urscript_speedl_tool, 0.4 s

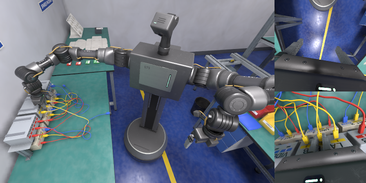R -633 746 560, -9 100 -2, 22 0 -98, 14. L 318 571 237, 0 100 0, 99 0 15, 110. Camera 883, 4 71 71, 100 -5 0

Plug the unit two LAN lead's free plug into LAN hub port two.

speedl(in_tool([0.001, 0.001, -0.002, 0.00, 0.00, 0.00]), a=5) # right
rq_move(172) # right
speedl(in_tool([0.001, 0.001, 0.000, 0.00, 0.00, 0.00]), a=5) # left
rq_move(0) # left
